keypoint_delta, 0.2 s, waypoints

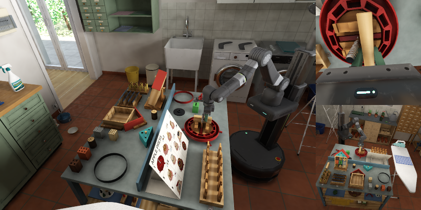R 309 861 995, 0 100 0, 25 0 97, 27. Base. Camera 979, -2 59 81, 100 4 0

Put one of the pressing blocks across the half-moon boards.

R500503503506500526493500474 B500500500
